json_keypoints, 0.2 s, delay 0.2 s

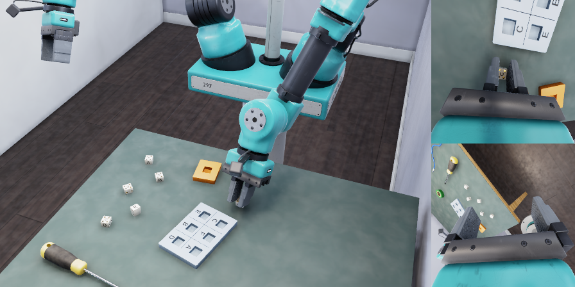R 618 -354 249, 50 9 -86, -47 -81 -36, 94. L 689 157 36, 43 -9 -90, -20 -98 0, 17. Camera 1419 416 778, -73 -32 -61, -40 92 0
{"right": {"points": [557.5, -364.2, 351.9, 644.4, -307.7, 268.8, 590.7, -399.7, 228.3]}, "left": {"points": [637.6, 167.8, 143.7, 684.9, 138.7, 35.8, 692.5, 174.7, 35.7]}}

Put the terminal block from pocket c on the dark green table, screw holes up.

{"right": {"points": [557.5, -364.3, 351.9, 644.4, -307.8, 268.8, 590.7, -399.8, 228.3]}, "left": {"points": [637.5, 168.0, 135.0, 686.6, 147.1, 27.0, 690.7, 166.7, 26.9]}}
